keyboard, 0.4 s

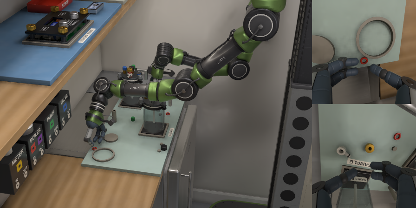R -10 1045 1966, -17 97 -15, 20 -11 -97, 26, tips 0 -22 129, 12 21 131, -12 21 130. L -247 1079 1588, -6 99 -13, -40 -15 -91, 22, tips 0 20 130, 12 -19 131, -12 -19 130. Base. Camera 1117, 0 49 87, 100 0 0

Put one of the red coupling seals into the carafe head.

R> d13 f10 w35 i2 q26 l7 x1
